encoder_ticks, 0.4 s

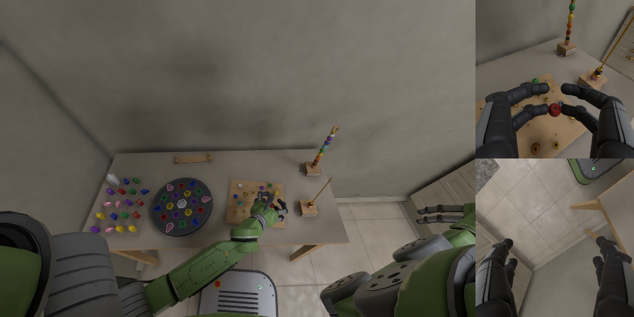R joints 63 5 77 27 126 140 4, 299 -634 220, 0 0 -100, 51 86 0, 126, tips 18 -74 147, 18 74 147, -18 74 147, -18 -74 147. L joints -54 -51 66 71 -22 -40 138, 408 -124 115, 71 -47 -53, -55 -83 0, 15, tips 18 15 130, 18 -15 131, -18 -16 131, -18 17 131. Torso joints 775. Base. Camera 104 2 812, 58 4 -81, 6 -100 0
2768,2106,2925,2353,3481,3641,2090,126,18,-74,147,18,74,147,-18,74,147,-18,-74,147,1437,1473,2798,2858,1801,1598,3622,15,18,15,130,18,-15,131,-18,-16,131,-18,17,131,775,0,0,2048

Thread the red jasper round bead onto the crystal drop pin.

2768,2105,2926,2353,3481,3641,2089,126,18,-74,147,18,74,147,-18,74,147,-18,-74,147,1428,1476,2929,2863,1999,1483,3448,15,18,15,131,18,-16,131,-18,-13,130,-18,13,129,775,0,0,2048
